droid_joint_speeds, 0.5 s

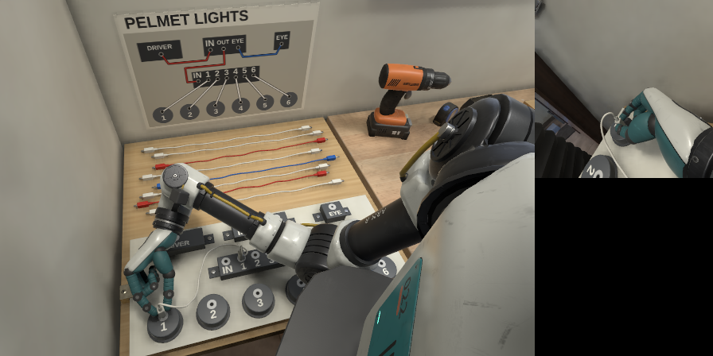R joints 15 4 91 72 -104 -10, 377 -35 68, -64 56 -53, 64 77 3, 1, tips 15 36 124, 16 58 125, 6 45 65, -10 42 58, -22 41 52. Torso joints 455. Base. Camera 131 105 677, 24 -62 -74, -91 -40 4

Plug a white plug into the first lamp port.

[0.00, 0.00, -0.02, -0.01, 0.01, -0.02, 1.00, 0.002, 0.013, -0.006, 0.003, -0.011, -0.008, 0.000, 0.000, 0.000, 0.000, 0.000, 0.000, 0.000, 0.002, 0.000, 0.000, 0.000, 0.000, 0.000]
